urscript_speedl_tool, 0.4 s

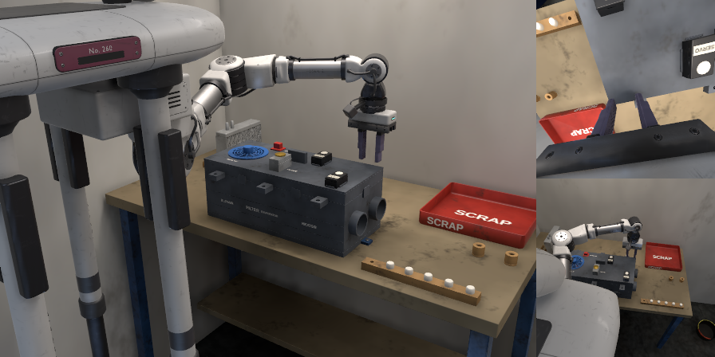R 251 483 1375, 0 100 0, -81 0 59, 34. Base. Camera 670, -1 37 93, 100 2 0

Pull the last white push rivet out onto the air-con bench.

speedl(in_tool([-0.071, 0.057, 0.060, 0.00, 0.00, 0.00]), a=5)
rq_move(176)
set_base([0.000, 0.000, 0.000])
